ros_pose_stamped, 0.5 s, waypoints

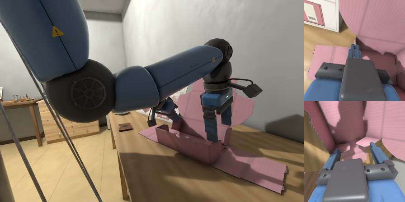R 526 -166 91, 18 6 -98, 94 28 19, 93. L 510 48 72, 71 20 -68, 28 -96 1, 2. Base. Camera 178 -442 264, 40 90 -18, 90 -42 -7
right_pose: {position: {x: 0.5257, y: -0.1657, z: 0.0914}, orientation: {x: 0.593, y: 0.800, z: 0.078, w: 0.055}}
right_gripper: {position: 0.0934}
left_pose: {position: {x: 0.5099, y: 0.0481, z: 0.0722}, orientation: {x: -0.906, y: -0.134, z: -0.399, w: 0.052}}
left_gripper: {position: 0.0018}
base: {forward: 0.0000, left: 0.0000, turn_left: 0.000}

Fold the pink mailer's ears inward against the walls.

right_pose: {position: {x: 0.5312, y: -0.1643, z: 0.0774}, orientation: {x: 0.596, y: 0.803, z: 0.020, w: 0.012}}
right_gripper: {position: 0.0938}
left_pose: {position: {x: 0.4986, y: 0.0457, z: 0.0595}, orientation: {x: -0.862, y: -0.125, z: -0.487, w: 0.068}}
left_gripper: {position: 0.0218}
base: {forward: 0.0002, left: 0.0001, turn_left: 0.001}
